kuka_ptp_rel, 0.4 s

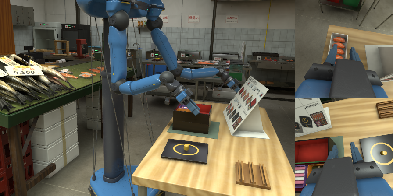R joints 6 -6 117 15 -68 -20, 544 -206 966, 70 18 -70, 24 -97 0, 42. L joints 31 22 74 21 -52 -29, 666 488 929, 73 11 -67, 14 -99 0, 42. Torso joints 741. Base. Camera 894 -1407 1345, -45 86 -25, 88 47 2

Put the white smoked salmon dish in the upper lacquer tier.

R: PTP_REL {A1 8.03, A2 5.93, A3 -8.81, A4 6.90, A5 0.18, A6 -9.76}
L: PTP_REL {A1 0.86, A2 3.17, A3 -8.40, A4 1.22, A5 4.99, A6 -1.53}
